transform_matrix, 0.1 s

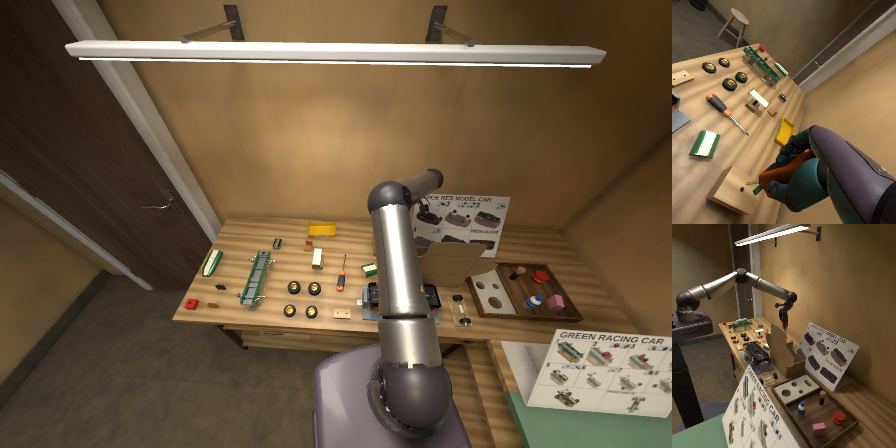R 645 -169 252, 13 -1 -99, 22 98 2, 29, tips 17 24 124, 22 63 124, 2 73 126, -13 67 121, -28 88 110. Base. Camera 23 141 926, 67 -10 -74, -15 -99 0
matrix: -0.968 0.216 0.127 0.645 0.217 0.976 -0.010 -0.169 -0.126 0.018 -0.992 0.252; gripper: 0.029; thumb: 0.017 0.024 0.124; index: 0.022 0.063 0.124; middle: 0.002 0.073 0.126; ring: -0.013 0.067 0.121; little: -0.028 0.088 0.110
base: 0.000 0.000 0.000

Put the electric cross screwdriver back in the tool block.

matrix: -0.964 0.226 0.143 0.657 0.226 0.974 -0.013 -0.174 -0.142 0.020 -0.990 0.250; gripper: 0.014; thumb: 0.017 0.056 0.113; index: 0.021 0.055 0.122; middle: 0.005 0.051 0.117; ring: -0.012 0.063 0.120; little: -0.028 0.089 0.110
